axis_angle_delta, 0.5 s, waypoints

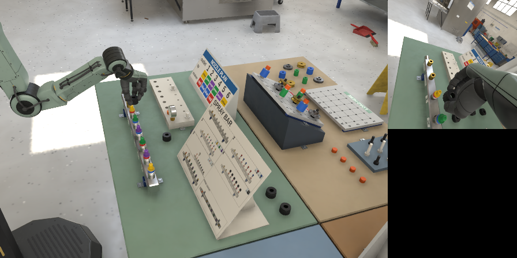R 525 -137 187, -1 -1 -100, 90 44 -1, 28, tips 20 31 148, 31 78 150, 7 78 150, -14 52 67. Base. Camera -103 -1203 977, 53 59 -61, 76 -65 3

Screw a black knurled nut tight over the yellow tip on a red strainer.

position: 0.6 3.0 -1.6; rotation: 0.23 -0.10 0.97 2.7; gripper: 1.3; thumb: 0.3 3.1 -1.0; index: -0.2 -1.6 -0.5; middle: 0.0 -1.6 -0.6; ring: 0.0 0.0 0.0
base: 0.0 0.0 0.0
